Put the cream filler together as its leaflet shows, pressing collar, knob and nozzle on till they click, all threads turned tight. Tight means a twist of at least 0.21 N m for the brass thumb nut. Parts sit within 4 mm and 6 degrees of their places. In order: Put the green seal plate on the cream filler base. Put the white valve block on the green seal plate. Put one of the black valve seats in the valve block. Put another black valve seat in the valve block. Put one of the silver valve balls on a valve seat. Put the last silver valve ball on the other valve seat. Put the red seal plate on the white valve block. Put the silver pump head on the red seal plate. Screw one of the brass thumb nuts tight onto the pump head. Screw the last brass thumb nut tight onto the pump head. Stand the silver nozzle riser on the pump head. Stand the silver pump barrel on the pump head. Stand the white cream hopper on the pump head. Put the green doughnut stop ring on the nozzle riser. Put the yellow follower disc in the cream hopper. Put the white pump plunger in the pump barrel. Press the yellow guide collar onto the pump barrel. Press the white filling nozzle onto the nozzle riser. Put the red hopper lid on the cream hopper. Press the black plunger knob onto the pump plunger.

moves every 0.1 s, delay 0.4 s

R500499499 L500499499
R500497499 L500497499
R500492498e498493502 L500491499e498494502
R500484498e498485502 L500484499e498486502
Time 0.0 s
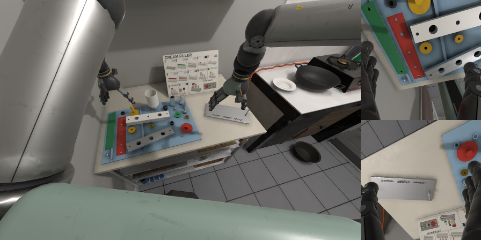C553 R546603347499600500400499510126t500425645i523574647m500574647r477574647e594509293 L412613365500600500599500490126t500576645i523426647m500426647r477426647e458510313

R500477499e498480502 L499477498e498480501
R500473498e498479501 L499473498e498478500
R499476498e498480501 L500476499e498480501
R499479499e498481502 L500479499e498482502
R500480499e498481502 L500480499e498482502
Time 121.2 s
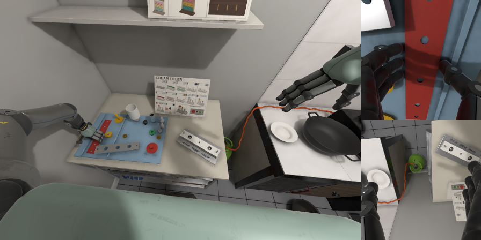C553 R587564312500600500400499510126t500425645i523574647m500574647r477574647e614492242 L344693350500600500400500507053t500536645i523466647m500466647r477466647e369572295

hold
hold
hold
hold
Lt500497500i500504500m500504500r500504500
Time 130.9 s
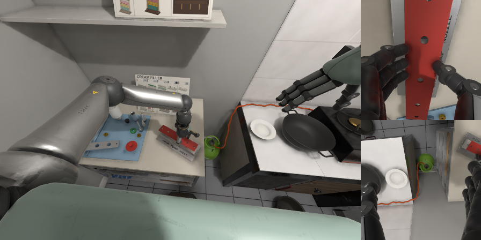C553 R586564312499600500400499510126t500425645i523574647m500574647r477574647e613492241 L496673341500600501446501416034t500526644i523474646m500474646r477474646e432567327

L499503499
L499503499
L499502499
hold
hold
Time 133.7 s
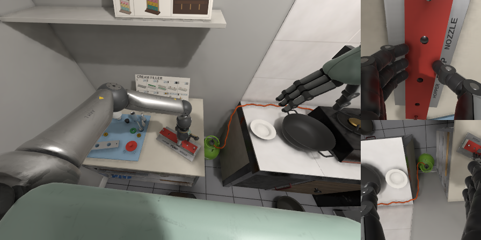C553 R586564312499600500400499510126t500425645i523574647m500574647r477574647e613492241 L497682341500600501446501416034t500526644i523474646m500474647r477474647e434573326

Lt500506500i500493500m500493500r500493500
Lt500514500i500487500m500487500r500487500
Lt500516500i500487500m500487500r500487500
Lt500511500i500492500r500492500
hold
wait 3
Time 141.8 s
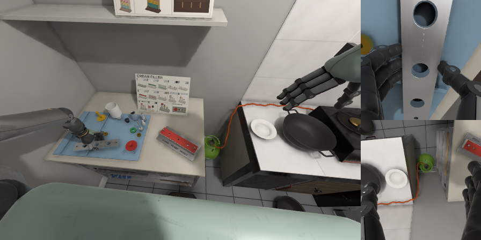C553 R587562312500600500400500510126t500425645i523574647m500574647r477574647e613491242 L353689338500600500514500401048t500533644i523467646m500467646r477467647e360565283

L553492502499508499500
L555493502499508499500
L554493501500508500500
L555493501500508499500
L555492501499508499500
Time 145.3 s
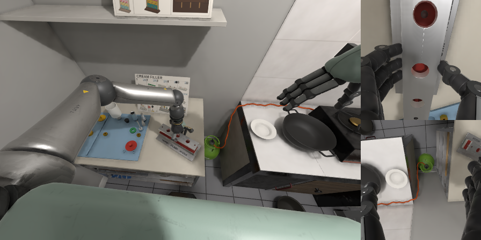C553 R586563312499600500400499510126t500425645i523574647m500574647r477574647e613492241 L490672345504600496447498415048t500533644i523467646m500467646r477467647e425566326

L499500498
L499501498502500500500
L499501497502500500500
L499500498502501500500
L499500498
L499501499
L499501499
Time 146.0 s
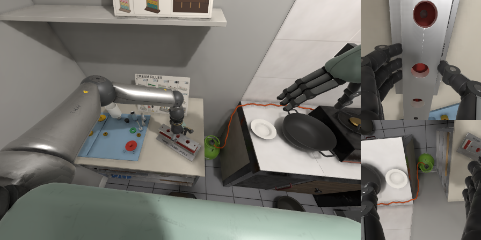C553 R586563312499600500400499510126t500425645i523574647m500574647r477574647e613492241 L490673345503600497446500416048t500533644i523467646m500467646r477467647e425567326

L499501499
L499502499
L499502499
hold
hold
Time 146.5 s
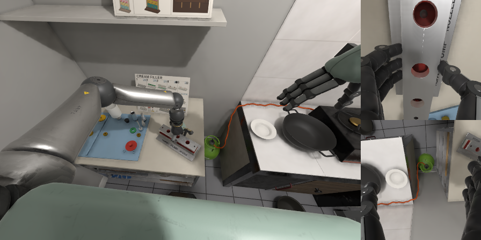C553 R586563312499600500400499510126t500425645i523574647m500574647r477574647e613492241 L490675345503600499445501416048t500533644i523467646m500467646r477467647e425568326

hold
L499500500
L498502501500499500500
L499502497
L499500494
L497500496
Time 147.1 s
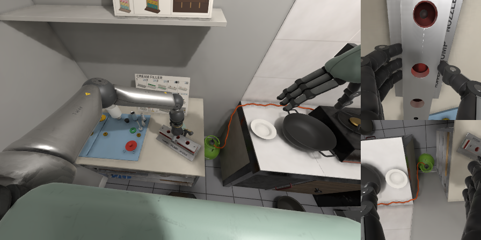C553 R586563312499600500400499510126t500425645i523574647m500574647r477574647e613492241 L490676345503600499445501416048t500533644i523467646m500467646r477467647e425569326

L495500499
L499500500
L503499500
L502500499
L498501499
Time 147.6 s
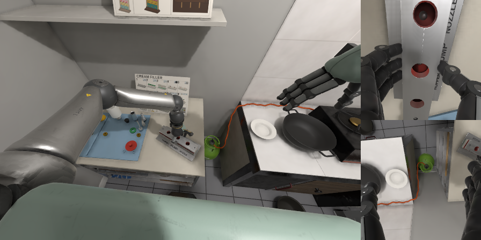C553 R586563312499600500400499510126t500425645i523574647m500574647r477574647e612492241 L490678344504600499446501416048t500533644i523467646m500467646r477467647e425570326

hold
hold
hold
hold
L498502499
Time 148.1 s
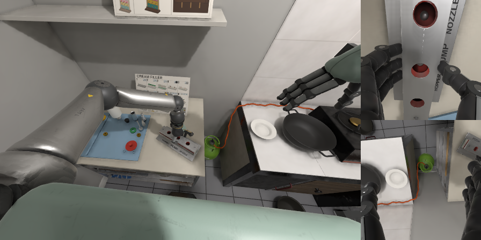C553 R586563312499600500400499510126t500425645i523574647m500574647r477574647e613492241 L490679344504600498446501416048t500533644i523467646m500467646r477467647e426571326

L498506499
L498505499
L499500499
hold
hold
L499500499t500486497i500509498m500508498r500509498
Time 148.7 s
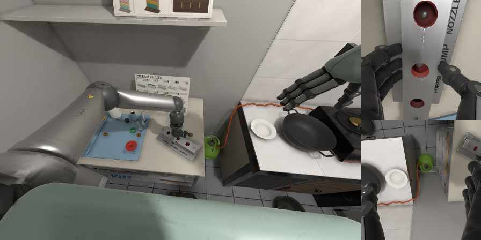C553 R586563312499600500400499510126t500425645i523574647m500574647r477574647e613492241 L490681345503600498446501416048t500533644i523467646m500467646r477467647e426572326

Lt500499500i500501500m500501500r500501500
Lt500501500i500499500m500499500r500499500
hold
Lt500500499i500499500m500499500r500499500
Lt500501500i500499500m500499500r500499500
Lt500505500i500495500m500495500r500495500
Lt500507500i500494500m500494500r500495500
Lt500505500i500496500m500496500
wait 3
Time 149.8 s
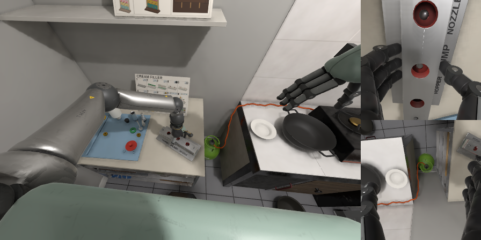C553 R586563312499600500400499510126t500425645i523574647m500574647r477574647e613492241 L490682345503600499446501416055t500537644i523464646m500464646r477464647e426572326

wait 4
L499495499
L498486499e497490502
L491477500e489484502
L479471502e480481501
L467473503t500496500i500503500m500503500r500504500e470482498
L457484504t500495500i500505500m500505500r500505500e463487494
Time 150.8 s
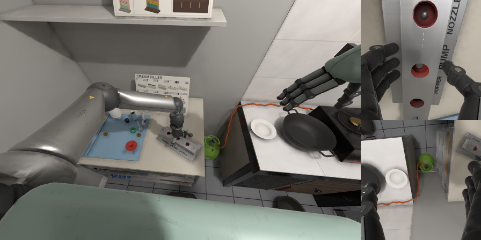C553 R586563312499600500400499510126t500425645i523574647m500574647r477574647e613492241 L490681345503600499446501416063t500541644i523461646m500460646r477461647e426572326

L449493505m500505500r500505500e461492491
L448497506t500495500i500505500m500505500r500505500e461493488
L447498506500500501500t500495500i500505500m500505500r500505500e462493486
L448498506i500505500m500505500r500504500e465494485
L446498506i500501500m500502500r500502500e467494484
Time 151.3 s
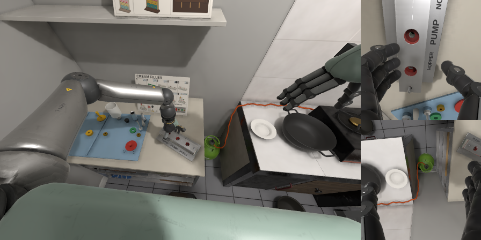C553 R586563312499600500400499510126t500425645i523574647m500574647r477574647e612492241 L476669346503600499446501416059t500539644i523463646m500463647r477463647e412563325

L447498505t500489498i500505499m500505499r500506499e469494483
L448498505t500498500i500501500m500501500r500501500e471495482
L448498506t500494500i500504500m500504500r500504500e473496481
L447497507501500501500t500503501i500499500m500499500r500499500e476494482
L448498506i500499500m500499500
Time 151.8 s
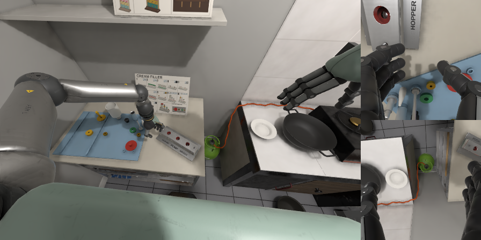C553 R587563312499600500400499510126t500425645i523574647m500574647r477574647e613492241 L448668350503600499446501416047t500533645i523469646m500469647r477469647e391559316

L447498506r500498500
L448497506
L448498505
L447498506500499501500e490497489
L448497506e493495493
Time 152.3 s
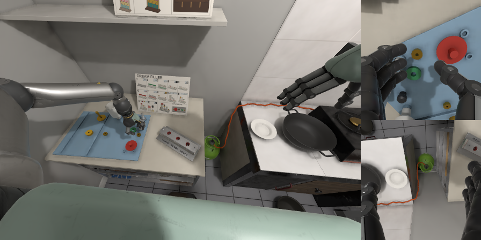C553 R587562312499600500400499510126t500425645i523574647m500574647r477574647e613491241 L419667354502600500446501416041t500530645i523471646m500471646r477471646e376556306

L449497506501500501500
L448498505
L449497506
L450501506
L454509505500500501500
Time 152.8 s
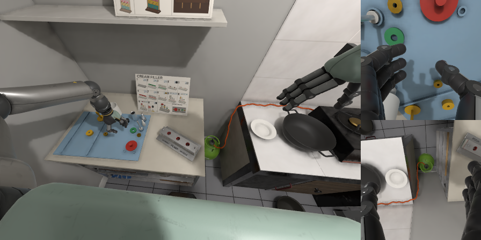C553 R587563312500600500400499510126t500425645i523574647m500574647r477574647e613492242 L390666357502600499446500416043t500531645i523470646m500471646r477471646e369555298

L463519504
L477529502
L490530500
L497524499
L500514499
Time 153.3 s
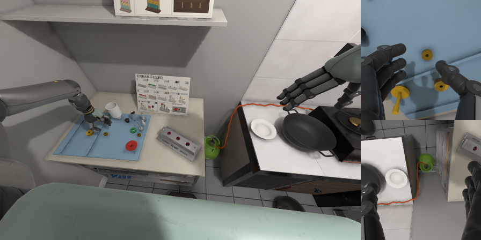C553 R587563312500600501400499510126t500425645i523574647m500574647r477574647e613492242 L362667361501600500446500416043t500531645i523470646m500471646r477471646e368557297

hold
hold
hold
L501499499
hold
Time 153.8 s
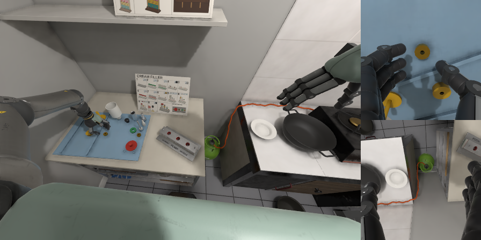C553 R587563312500600500400500510126t500425645i523574647m500574647r477574647e613492241 L355681361501600500446500416043t500531645i523470646m500471646r477471646e373566301

hold
L502499499
hold
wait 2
L501504498
L501510498
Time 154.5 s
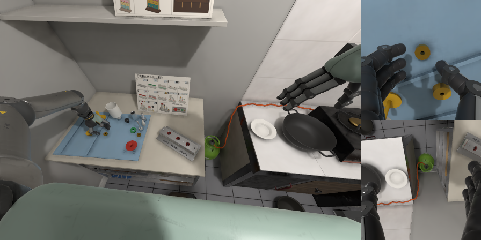C553 R587563312500600500400499510126t500425645i523574647m500574647r477574647e613492241 L356681362500600500446500416043t500531645i523470646m500471646r477471646e373566301

L501516498
L501517498501500501500t500499500i500501500m500501500r500501500
L500515498t500495500i500504500m500505500r500505500
L500511499t500492500i500508500m500508500r500508500
L501506499500500500500t500489500i500510500m500510500r500511500
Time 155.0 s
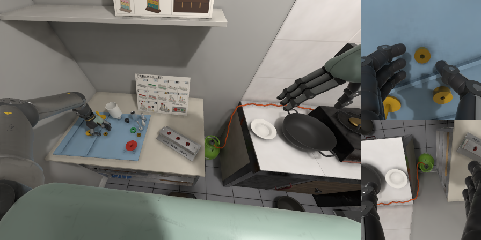C553 R587563312500600500400499510126t500425645i523574647m500574647r477574647e613492242 L356685362501600500446500416043t500531645i523470646m500471646r477471646e374568302

L501501498t500489500i500511500m500510500r500510500
Lt500497499i500501500m500501500r500501500
Lt500495497i500499499m500503498r500500499
Lt500490495i500500498m500506497r500502498
Li500502499
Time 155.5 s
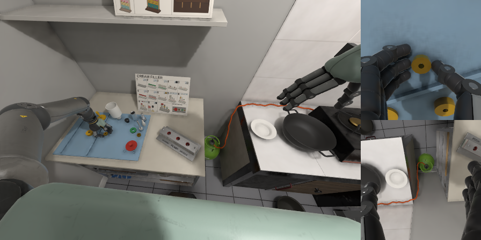C553 R587563312500600500400499510126t500425645i523574647m500574647r477574647e613492241 L356692361500600500446500416028t500523645i523479646m500478647r477480647e377574303

Lt500491497i500504499m500510497r500504499
Lt500493498i500503500m500511497
Lm500512497
hold
L500498499i500501500
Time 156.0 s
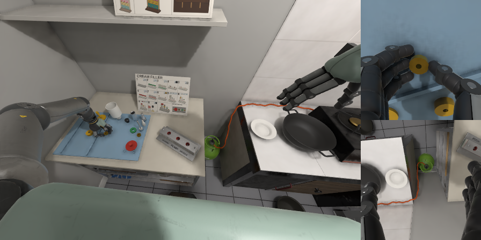C553 R587563312500600500400499510126t500425645i523574647m500574647r477574647e613492241 L356692361500600500446500416025t500519643i523482645m500476647r477483645e377574303

Lt500493498m500512497
Lr500501500
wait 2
L501489498
L502478498
L508468499500498500500
L516462499500497500500
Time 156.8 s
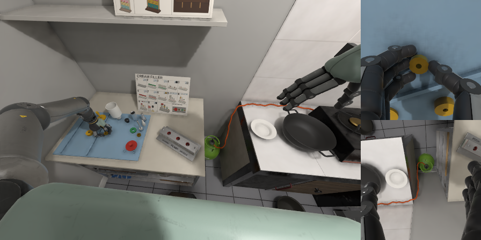C553 R587563312500600500400499510126t500425645i523574647m500574647r477574647e613492241 L356691361500600500446500416025t500519643i523485645m500477647r477486645e377574303

L527464498500495500500
L539469499500492500500
L546479499499490500500t500492498i500501500m500513496
L551486500499489500500e506493508
L554489500500489500500e508494510
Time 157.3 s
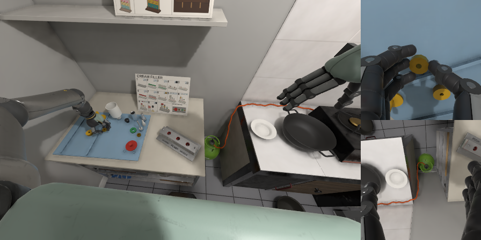C553 R587563312500600500400500510126t500425645i523574647m500574647r477574647e613492241 L361677361500600501449500414025t500519643i523485645m500477647r477486645e371565299

L553489500500489500500
L552490499500489499500
L551490498500489499500
L553489499500489500500
L552490499499489500500e521499519
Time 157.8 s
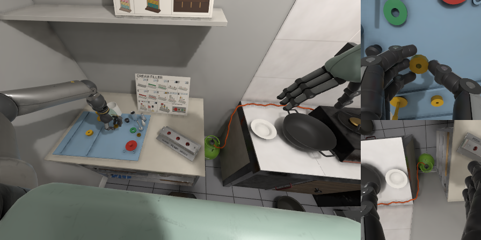C553 R587562312500600500400500510126t500425645i523574647m500574647r477574647e613491241 L387668362499600500467500406025t500519644i523485645m500477647r477486645e370558299

L552490499499489500500e523497519
L553489500500489500500
L552489500500490500500
L552490499500489499500t500492498m500514496r500501500
L551490499500489500500
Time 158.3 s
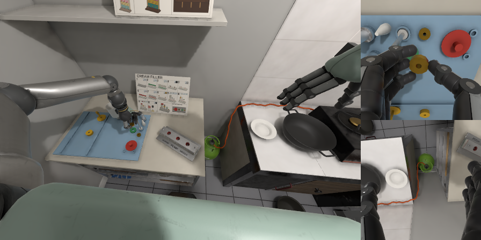C553 R587562312500600500400500510126t500425645i523574647m500574647r477574647e613491241 L416663362500600500488500401025t500519644i523485645m500477647r477486645e377559306

L552491499500489500500e536500520
L550496500500489500500
L545504500500490500500
L532519499501494500500
L518529499501497499500
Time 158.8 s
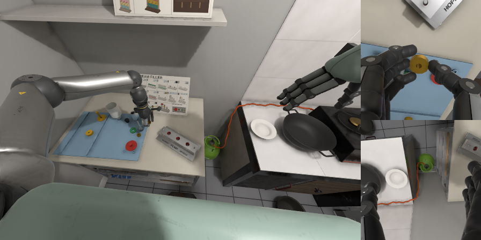C553 R587563312500600500400500510126t500425645i523574647m500574647r477574647e613492241 L445658362500600500508500400025t500519644i523485645m500477647r477487644e391560316

L507528499500498499500
L500520499
L498510498
L499503499
hold
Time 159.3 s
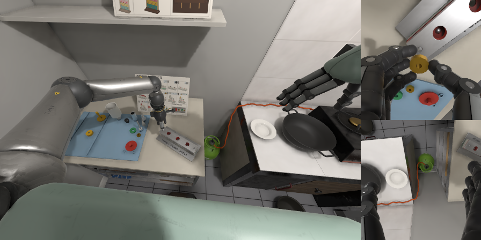C553 R586563312499600500400499510126t500425645i523574647m500574647r477574647e612492241 L462667362500600500521500402025t500519644i523485645m500477647r477487644e407566323

hold
hold
hold
hold
L498500499i500501500m500515495r500501500
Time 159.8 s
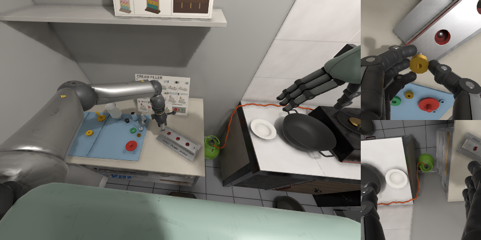C553 R586563312499600500400499510126t500425645i523574647m500574647r477574647e613492241 L463671363500600500522500402025t500519644i523485645m500477647r477487644e409569323

hold
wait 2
L499499498
L499501498501500501500
L499503498501500502500
L499503498500500502500
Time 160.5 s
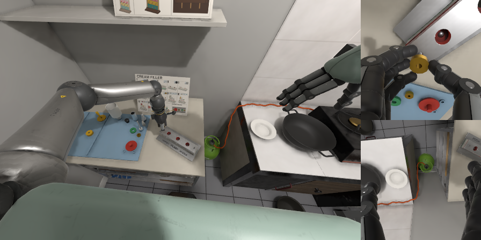C553 R586563312499600500400499510126t500425645i523574647m500574647r477574647e613492241 L462671363500600500522500402025t500519644i523486645m500477647r477488644e408569322

L499503498500500502500
L500503498
L500502498501500501500
L499502499e504498502
L499502499
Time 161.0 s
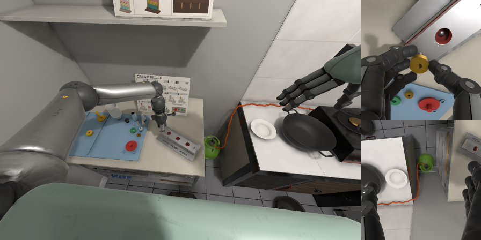C553 R586563312499600500400499510126t500425645i523574647m500574647r477574647e613492241 L462672362498600500522501402025t500519644i523486645m500477647r477488644e409570323

L499502499
L500503499
L499504499
L499504499
L499504498
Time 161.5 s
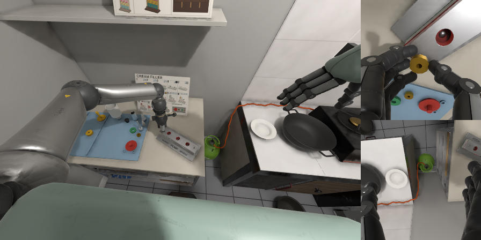C553 R587563312499600500400499510126t500425645i523574647m500574647r477574647e613492241 L462674362496600501522502402025t500519644i523486645m500477647r477488644e411569323

L499504498
hold
L499499499
hold
hold
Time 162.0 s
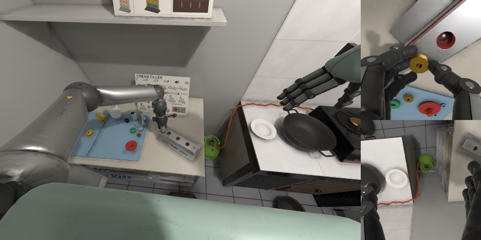C553 R586563312499600500400499510126t500425645i523574647m500574647r477574647e613492241 L462676362496600501522502402025t500519644i523486645m500477646r477488644e411571323

hold
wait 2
L498499498499500498500
L498499498498504496500t500488496i500502500m500517495r500502500
L497500498499524497500t500487496
L497500498500546499500i500503499r500502499
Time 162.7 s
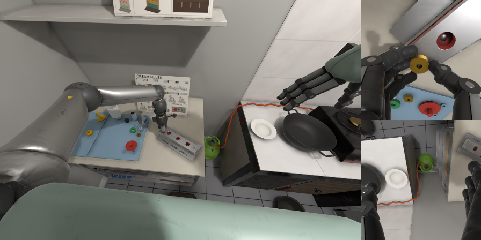C553 R586563312499600500400499510126t500425645i523574647m500574647r477574647e613492241 L462676362496600501522502402025t500519644i523486645m500477646r477488644e412571323

L497500498500556500500t500487495m500518494r500502499e507486505
L497500499499558500500m500519494
L497500500499559500500m500520494
L497500500500558500500e508486504
L497499500500558500500
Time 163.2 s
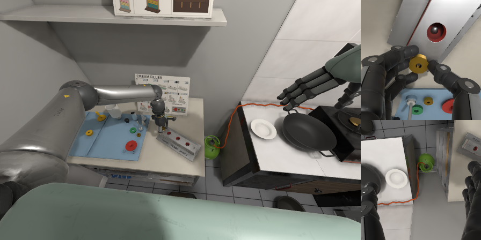C553 R586563312499600500400499510126t500425645i523574647m500574647r477574647e613492241 L462676362500600500476500403024t500518645i523489644m500477647r477490644e410569323

L497500500500558500500
L498500500500557500500e513486505
L498499500500558500500
L498500500500558500500
L499500500500555500500e510494503
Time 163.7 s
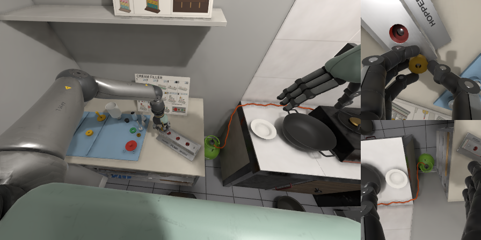C553 R586563312499600500400499510126t500425645i523574647m500574647r477574647e613492241 L461676363500600500405500468024t500518644i523489644m500476647r477491644e413561325

L499499500500555501500e506501502
L499500500500555500500
L499500500500555500500e505501502
L500499499501555500500e502502501
L500499499501554500500e500504500
